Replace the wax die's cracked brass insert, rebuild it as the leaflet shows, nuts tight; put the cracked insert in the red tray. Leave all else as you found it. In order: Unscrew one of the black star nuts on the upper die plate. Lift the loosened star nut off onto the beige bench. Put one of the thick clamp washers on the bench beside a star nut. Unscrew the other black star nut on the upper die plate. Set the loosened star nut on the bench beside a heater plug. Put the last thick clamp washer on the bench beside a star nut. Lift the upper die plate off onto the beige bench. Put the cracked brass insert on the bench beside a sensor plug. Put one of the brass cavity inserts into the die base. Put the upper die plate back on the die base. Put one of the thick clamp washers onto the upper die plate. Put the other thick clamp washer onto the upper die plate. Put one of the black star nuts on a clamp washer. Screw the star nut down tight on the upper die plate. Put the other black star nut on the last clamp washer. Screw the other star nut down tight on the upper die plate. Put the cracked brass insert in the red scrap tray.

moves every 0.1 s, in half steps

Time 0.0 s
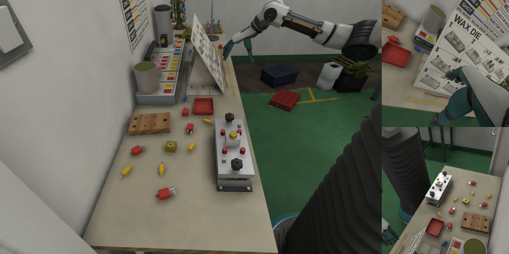C542 R551598470500600500406500534096t515488623i521606624m504606625r487607622l472604602e637563416

R500496497
R500490497
R500476497e501480502
R500462497e500464500
R502454499e499454498
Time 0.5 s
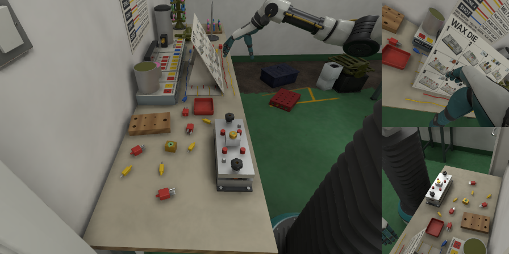C542 R551593470500600500406500534096t515488623i521606624m504606625r487607622l472604602e637560416

R502468496e499466498
hold
hold
hold
hold
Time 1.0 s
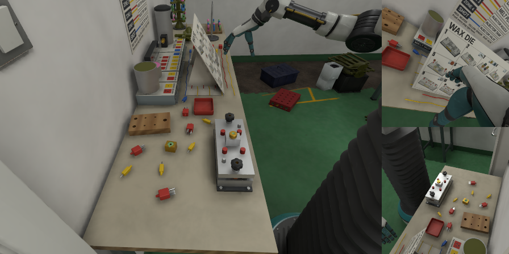C542 R551591470500600500406500534096t515488623i521606624m504606625r487607622l472604602e637556415

hold
R500486497
R500474497
R500460497
R500452497
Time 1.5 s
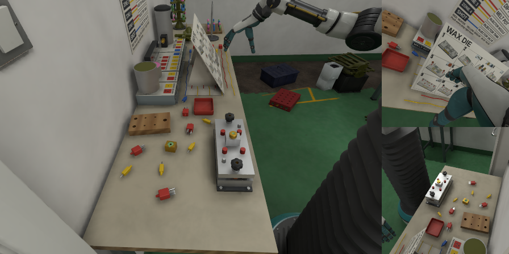C542 R551586470500600500406500534096t515488623i521606624m504606625r487607622l472604602e637555416

R502456499
R500464497
R502480496
hold
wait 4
R500492497
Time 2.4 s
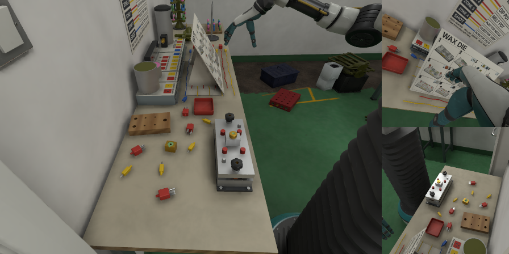C542 R551581470500600500406500534096t515488623i521606624m504606625r487607622l472604602e637553418

hold
hold
hold
hold
R502496496 B498500506
B494501517
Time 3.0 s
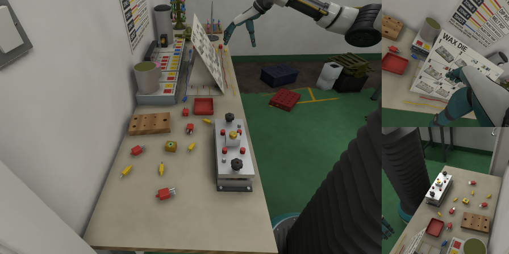C542 R549581469500600500406500533096t515488623i521606624m504606625r487607622l472604602e637553418

B490502530
B486503542
B482504554
B478504564
B476504572
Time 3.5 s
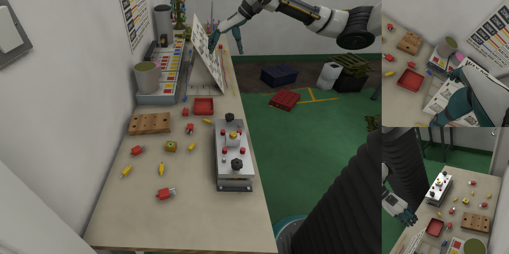C542 R531580446500600500401500515096t515488623i521606624m504606625r487607622l472604602e627553414

B474504576
B473505581
B473504581
R500494497501500502500 B473504580
B475504574
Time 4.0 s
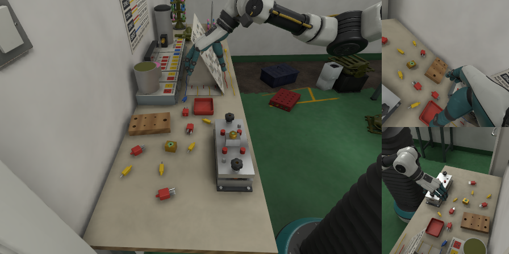C542 R510580406500600500401500487096t515488623i521606624m504606625r487607622l472604602e612553402

B477504569
B480504560
B484503550
B488502538
B492502524
